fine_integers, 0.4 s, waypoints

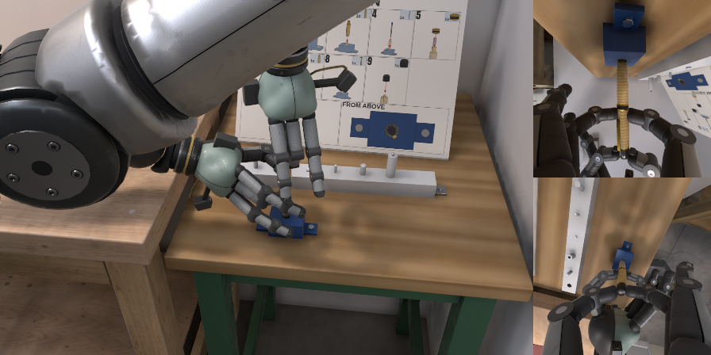R 341 -435 965, 1 0 -100, -98 -18 -2, 8, tips 0 -15 129, 23 84 143, 0 11 130, -23 79 145. L 340 -439 915, -6 -93 -37, 99 -10 9, 9, tips 0 15 129, 23 -77 145, 0 -12 130, -23 -77 145. Base. Camera -276 -383 1405, 79 -3 -61, -6 -100 -4
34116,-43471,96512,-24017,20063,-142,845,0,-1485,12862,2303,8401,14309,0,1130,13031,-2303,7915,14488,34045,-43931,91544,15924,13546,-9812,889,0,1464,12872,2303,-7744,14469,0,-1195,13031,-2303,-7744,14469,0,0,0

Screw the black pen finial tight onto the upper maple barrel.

34063,-43418,96504,-23121,21094,-128,0,0,-890,12550,2303,8881,13939,0,128,12506,-2303,7902,14497,34063,-43871,91498,15908,13570,-9789,0,0,-21,12000,2303,-7831,14453,0,1694,10253,-2303,-7830,14453,18,38,5
